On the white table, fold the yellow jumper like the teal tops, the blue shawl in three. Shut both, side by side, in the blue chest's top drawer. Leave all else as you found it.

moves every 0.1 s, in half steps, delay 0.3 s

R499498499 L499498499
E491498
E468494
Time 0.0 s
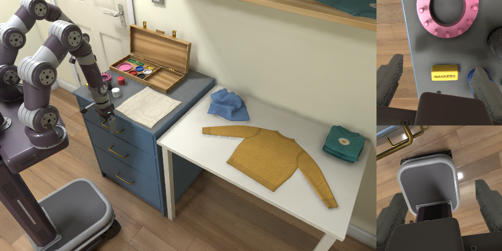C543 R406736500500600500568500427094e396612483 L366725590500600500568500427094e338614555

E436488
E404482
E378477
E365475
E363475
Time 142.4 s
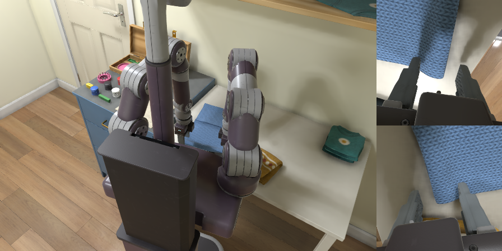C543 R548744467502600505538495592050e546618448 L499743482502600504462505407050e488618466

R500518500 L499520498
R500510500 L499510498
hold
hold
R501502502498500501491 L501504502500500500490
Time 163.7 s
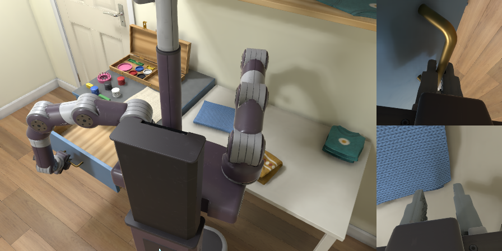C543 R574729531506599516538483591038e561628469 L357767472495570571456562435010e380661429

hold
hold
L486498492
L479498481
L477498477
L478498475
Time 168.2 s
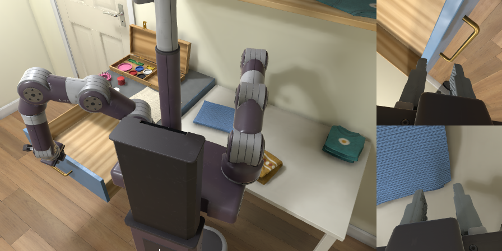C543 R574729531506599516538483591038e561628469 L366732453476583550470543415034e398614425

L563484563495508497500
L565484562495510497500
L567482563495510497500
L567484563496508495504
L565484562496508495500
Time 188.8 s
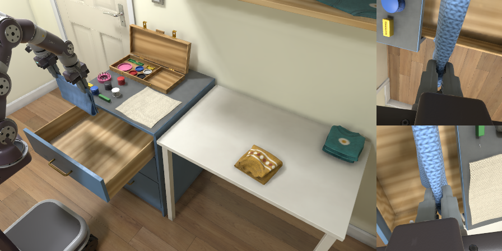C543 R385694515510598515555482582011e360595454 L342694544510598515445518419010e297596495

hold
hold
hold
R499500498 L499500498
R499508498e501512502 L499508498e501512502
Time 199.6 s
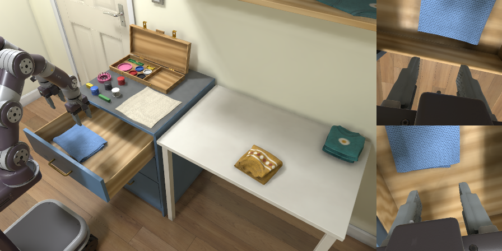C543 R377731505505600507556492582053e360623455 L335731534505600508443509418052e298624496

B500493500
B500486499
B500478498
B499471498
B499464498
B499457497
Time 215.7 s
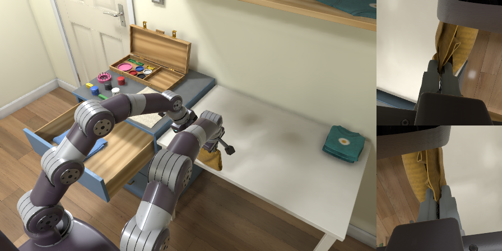C543 R522704436511592539557463573008e488634352 L504704449536591520443538427007e433632395

B494505501
B499506501
B500514501
B499525502
B498535503
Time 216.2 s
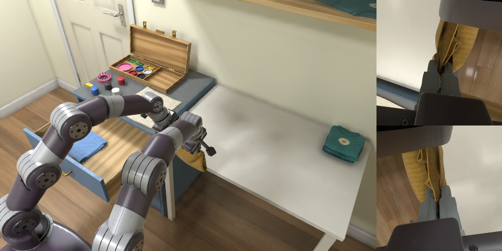C543 R512704436510592539557463573008e479634352 L494704449535592520443538427007e423632394

B497543504
B497550505
B497557505
B497562505
B496565506
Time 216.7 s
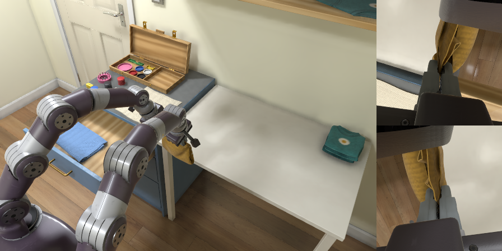C543 R493704448510592539556463574008e461634364 L475704461535592520444538426007e405632405

B496567507
B496567506
B496566506
B496564506
B496559506
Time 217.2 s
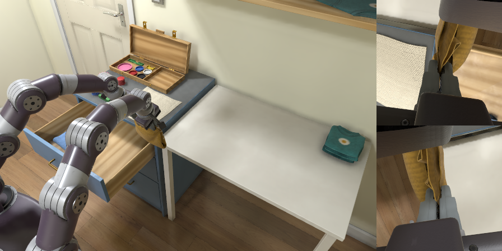C543 R460704470509592539554463575008e431634385 L443704483535591521446538425007e374632425

B497554505
B497548504
L502498496 B498540504
B498531503
B499521502
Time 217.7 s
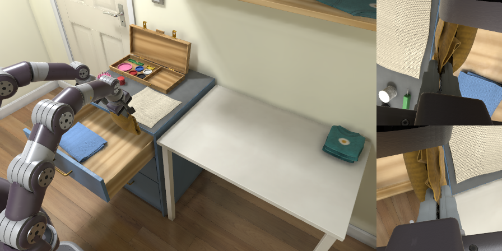C543 R431704489508592539552463577008e403634403 L413704501534591522448538424007e345632442

B499511501
hold
hold
hold
hold
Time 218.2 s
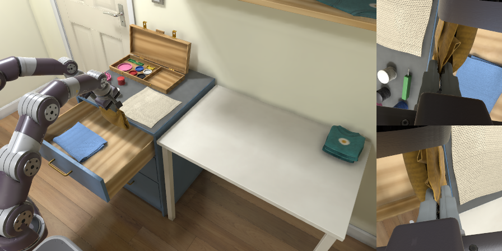C543 R422704495508592539552463577008e394634409 L403704507534591522448538423007e336632447

hold
hold
hold
hold
hold
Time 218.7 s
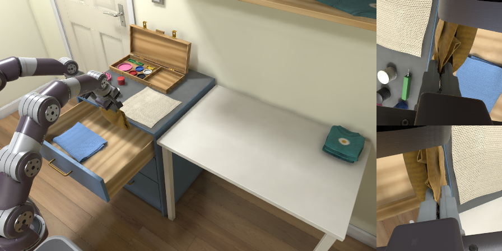C543 R422704495508592539552463577008e394634409 L404704507534592522448538423007e336632447

hold
hold
hold
hold
hold
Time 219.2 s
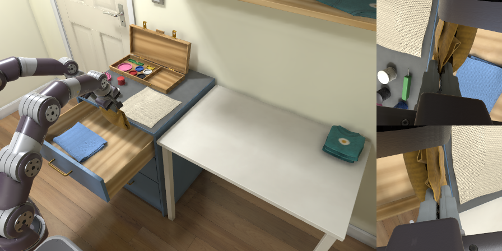C543 R422704495508592539552463577008e394634409 L404704507534592522448538423007e336632447

hold
hold
hold
R501530502498502497500 L501532502498502497500
R503564505497502495500 L504564507497502495500
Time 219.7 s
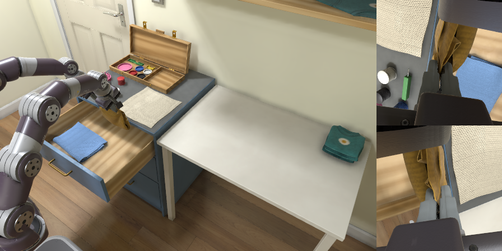C543 R422704495508592539552463577008e394634409 L404704507534592522448538423007e336632447

R506580508497502495500 L507578510497504495500
R507576507497504492500 L507576510497504492500
R505574504497504492500 L506576508497504492500
R503574505498504494500 L504574507497504492500
R504574507498504494500 L506574508497502492500
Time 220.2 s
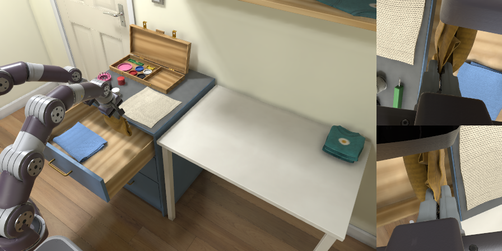C543 R424720497512593536552463577008e395641414 L405720509538591518448537423007e339639452

R504572507497502492500 L506574508496502493500
R502560503 L503560505
R503546501 L501546502
R502540499 L500540500502500499500
R502538499 L501538502
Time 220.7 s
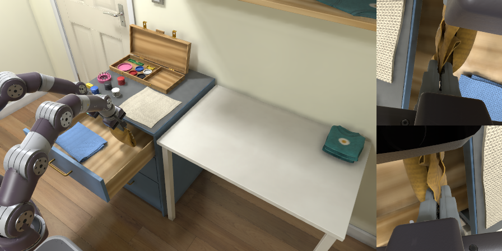C543 R425740499518593533552463577008e396652421 L407740511543589514447537423007e342650459

R500540500 L501540502
R500538500 L500538500
R496530493 L496532493
R491522487 L493522486
R489520483 L491518482
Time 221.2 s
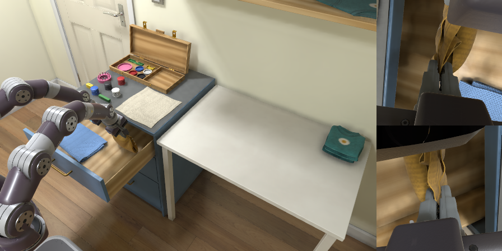C543 R425751499518593533552463577008e397660424 L407751512543589514447537423007e345658462

R489520481 L488520482
R486522478 L486524478
R482526473 L483526475
R481528472 L481528472
R481528472 L481526472
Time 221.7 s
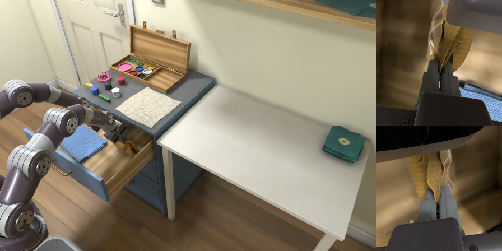C543 R422758495518593533552462576008e396660424 L405758508543589514448537424007e345659461

R482524473 L481524472
R482522473 L482522473502500499500
R483520475 L483522475
R482522473502500499500 L483522475
R483522475 L485520474502500499500
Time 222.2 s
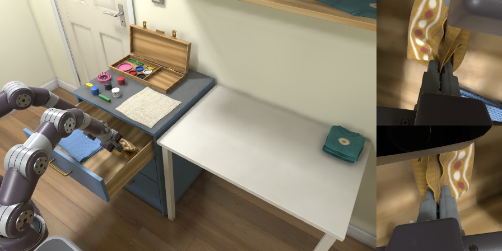C543 R417766488518593533552462576008e394661423 L400766500543589515448538424007e344661459

R483520475 L484522472
R482520473 L483520475
R482520473 L483518475
R485518474 L483518475
R485518474 L485518474
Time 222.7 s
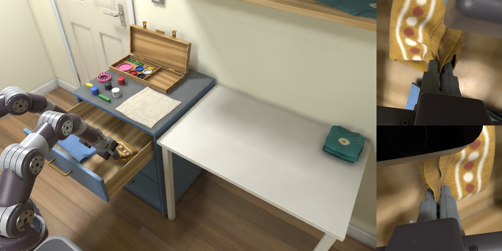C543 R413772481519592534552461576008e392663421 L395772494544589516448539424007e341664456

R483518475 L485518474
R484516477 L484516477
R490510485 L490508485
L497502495
hold
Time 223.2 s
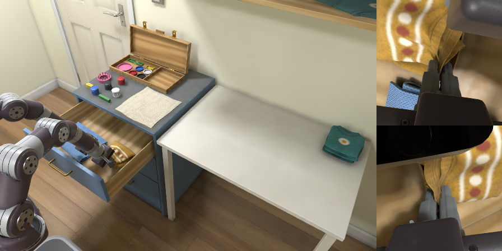C543 R409777475519592534552461576008e389667417 L391777488544589516448539424007e338668451

hold
hold
R498498497 L498498497
R497496495502500499512 L497498495500500500513
hold
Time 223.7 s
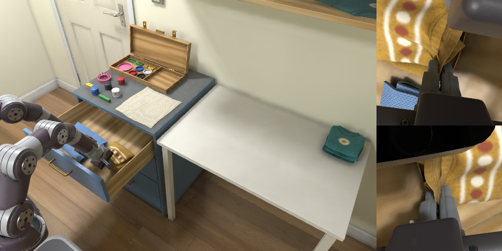C543 R408778475519592534552461576008e388667416 L391778487544589515448539424007e338669451

R498498494500500500510 L498498494500500500523
L498498494
R497496495 L497496495
R494488492 L496488493e489496491
R494482487 L493480490e488490489
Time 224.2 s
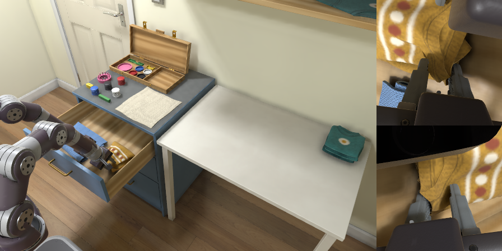C543 R408778474519592534552461576029e388667415 L390778486543589515448539424030e338669450

R494478487498500501500 L491478487e489488488
R493478490 L492480488498502501500
R492482488 L493482490
R492480488498500501500 L493478490498500501500
R496472493497500502500 L496470491497500502500
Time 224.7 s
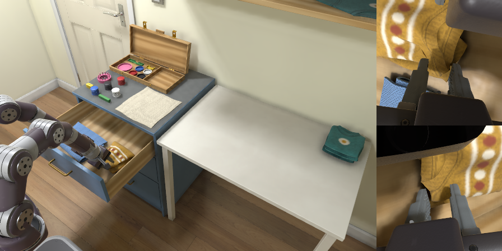C543 R406773472519592534552462576029e387662413 L388773484544589515447538424030e335665447

R498466497 L499466496
R502464499497500502500 L500464500497500502500
R502464499495500503500 L500464500495500503500
R499464498495500503500 L499464498495500503500
R499466498497500502500 L499466498497500502500
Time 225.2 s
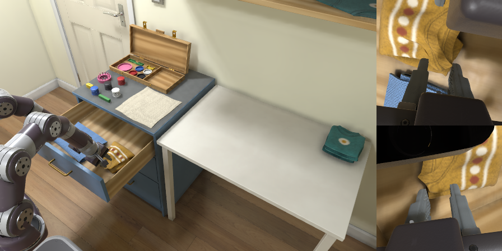C543 R406766470517593532553464577029e387654414 L388766483542590513447536423030e335657447

R499480498 L499478498
L499492498498500501500
hold
R500498500
R502492499498500501515 L499494498500500500515
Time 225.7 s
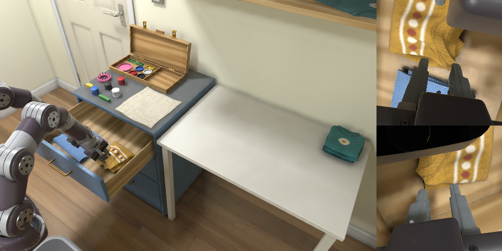C543 R405760470516594529553467578029e388647415 L387759483540591510446533422030e335650448

R507468496494500506500 L496470501496500505500
R510444493492500510530 L491444501492500510515
R510434493490498514500 L488432503489498512500
R512432492491498516512 L485432503487498513512
R523440487493498514500 L476442504491500511500
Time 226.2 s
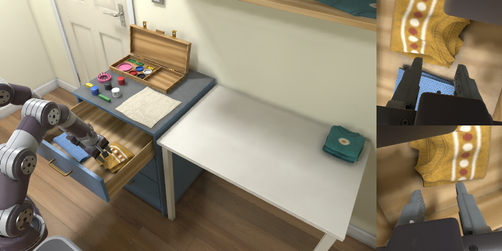C543 R407753470512596526555472579059e390642414 L387753483537593508445528421060e336644449

R537452480494498513511 L470452506491500508511
R544458476496498512500 L467456505492500506500
R545458477496500512511 L467458505492500506511
R543456478496500512500 L468456507492500506500
R541460478497498509500 L470460506492500506500
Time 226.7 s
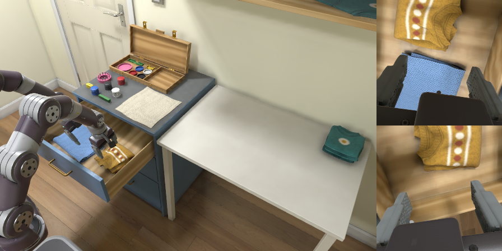C543 R415738466499598521556484581082e396634407 L380738485529596499444517419083e331633448

R526476485 L481474503
R508492494498500501500
hold
hold
R506480462497500499500 L471492474513498506500
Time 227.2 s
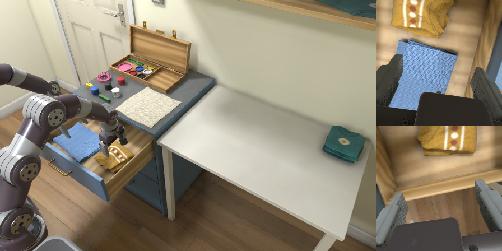C543 R423731462492598519556489582093e401631403 L375731486526596495444511418094e327630448

R515460428494502499500 L442484449527496511500
R518448411494502499500 L431478436530496513500
R517452414494500499500 L434482436529496512496
R516462420492500498500 L442496438528498498500
R512470427491500497500 L453508440524500486495e455484439
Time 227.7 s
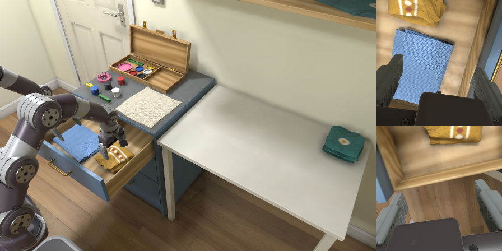C543 R425724450492598516557491582093e400625394 L365728478520597510445520419094e321622436

R507478442492500498500e491490475 L464510449519500485500e457500447
R504482456494500499500e497492488 L475506462514502488500e456516448
R504486463496500498500e492486481 L482506466509502489500e465514461
R503486465496500498500e491490479 L481506467509502492500e481500479
R503488472496500498500e493492486 L482504476508500494500e493494490
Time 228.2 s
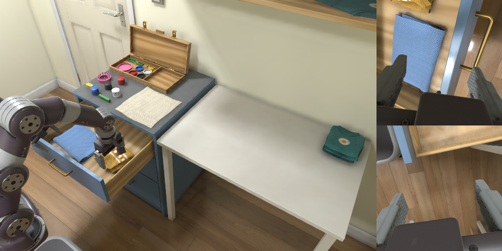C543 R428716432493599510557495582093e398618382 L353729465529591531448542425085e309619419

Re497496495 L492502488
R501498497
L499500498500500500500
hold
hold
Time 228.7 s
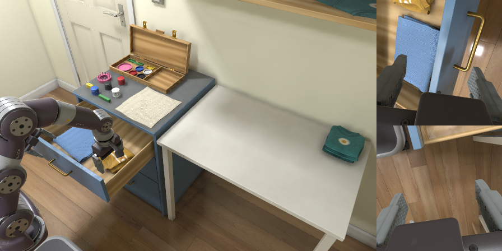C543 R429714427495600508557496582093e396616379 L350730460534587535450548428085e306619416

L497510495502500496479e509502511
L494522492506502494460e519508518
L493526490507502493463e525512524
Re500504500 L492524488507500493473e528512527
L492524488508500494500
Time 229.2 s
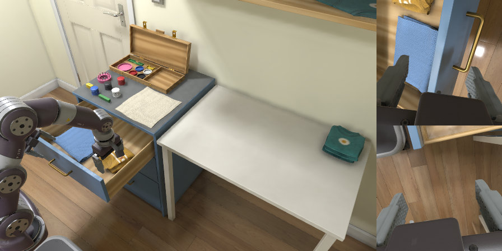C543 R429714427495600508557496582093e396616379 L349733459536586537451551429048e308620418

L492526491507502496479
L492526491506502494500
L493526490507500493500e530528528
L497528495507500496500e539532537
L501530502505500497500e537536538
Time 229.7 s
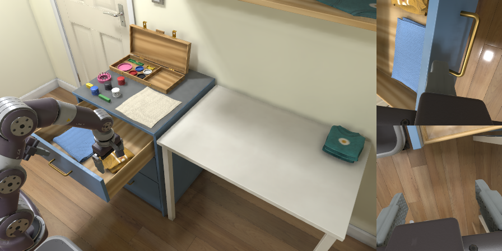C543 R429714427495600508557496582093e396616379 L347740457541581541454558433000e315625425

Re499500498 L503530505503500498500e527538530
L503530505503500498500
L502530503505500497500
L503530505
L506522508
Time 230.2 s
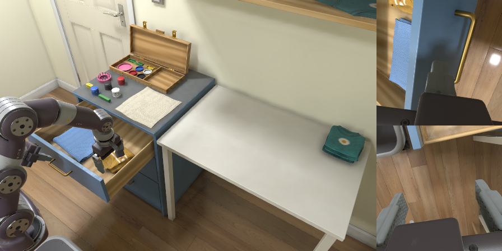C543 R429714427495600508557496582093e396616379 L348749457544578545456562436000e324634433

L508514512502500499500
L507508514
L507508514
L509504513
L509500513
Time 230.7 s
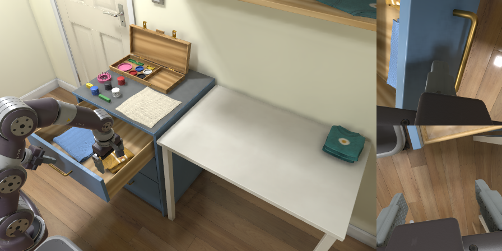C543 R429714427495600508557496582093e396616379 L350754460545576547457564437000e328642438

L509498513502500499500
L509498513
L510498515502500499500
L512498518
L517498525504498499500
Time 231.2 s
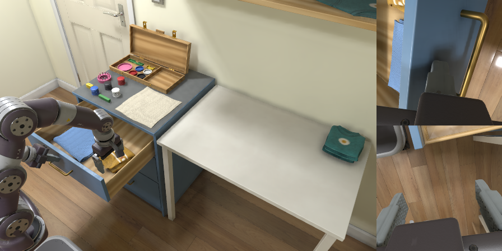C543 R429714427495600508557496582093e396616379 L353755464545576547457565437000e328642439

L522498533
L525496538
L525496538503500498500
L528496542
L531496547506500498500
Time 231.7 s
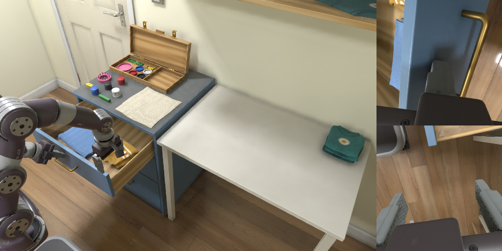C543 R429714427495600508557496582093e396616379 L358755471545575549457566438000e329643441

L530496549506500498500
L532498551505500497500
L530498549505498497500
L532496548
L532496548503500498500
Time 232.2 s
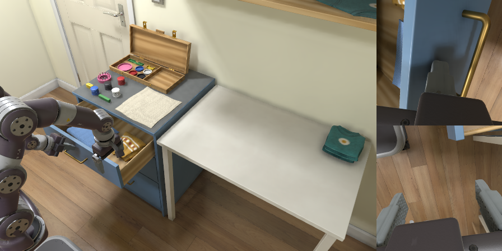C543 R429714427495600508557496582093e396616379 L367755484546572551459569440000e331645446

L532496548505500497500
L531496547506500498500
L530496549506500498500
L532496551505500497500
L532498548505498497500
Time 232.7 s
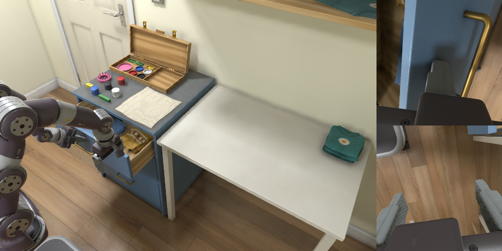C543 R429714427495600508557496582093e396616379 L376755497547570554460571442000e334649450

L531498547506498498500
L529498548506500498500
L530496549
L529496548503500498500
L527496540505498497500
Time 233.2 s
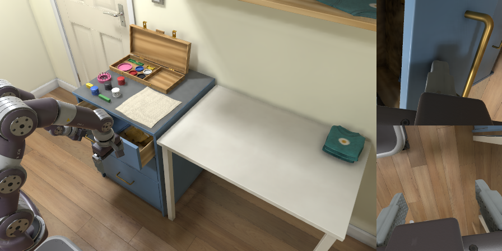C543 R429714427495600508557496582093e396616379 L385755511548567557462574445000e337655455

L522496533
L521496532503500498500
L521498532
L517498525503500498500
L512498518
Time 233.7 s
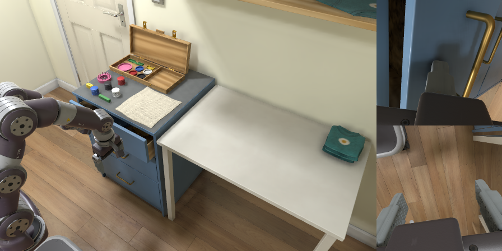C543 R429714427495600508557496582093e396616379 L393755522548565559463576446000e339660459

L511498517503500498500
L510498515
L506498508
hold
hold
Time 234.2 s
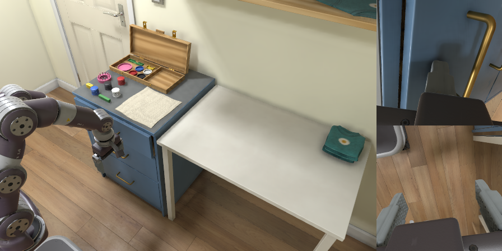C543 R429714427495600508557496582093e396616379 L397755528549563560464577448000e340664461

L502498503
L506498508
L507498510
L507498510
L506498508
L506498508
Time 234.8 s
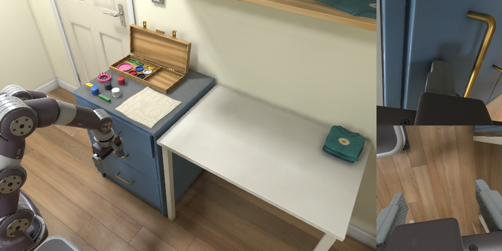C543 R429714427495600508557496582093e396616379 L398755530549563560464577448000e341665461

L504498507
L503498505
L502498503
L502498503
L502498503
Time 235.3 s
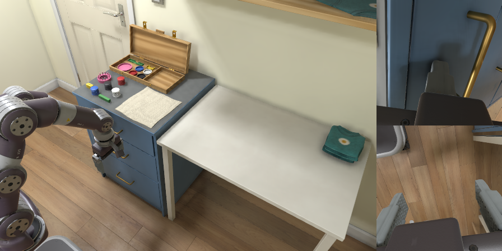C543 R429714427495600508557496582093e396616379 L400755532549563560464577448000e341667462

L502498503
L502498503
hold
hold
L492490488500500500500
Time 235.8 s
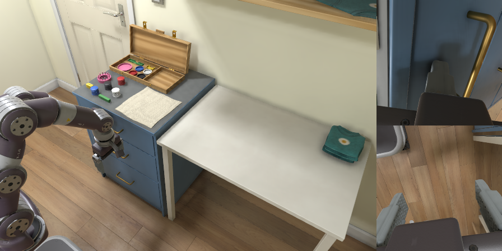C543 R429714427495600508557496582093e396616379 L400755533549563560464577448000e341667462

L483482475498500501500
L479482468497500502500
L480480470495500503500
L480482470495500503500
L479480468495500503519
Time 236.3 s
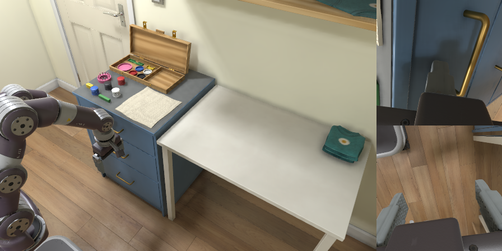C543 R429714427495600508557496582093e396616379 L397753529549564560464577447000e340662460

L472472461488500508500
L463462455483500514528
L459458453481500515500
L462460453480498513519
L470468465483498511500
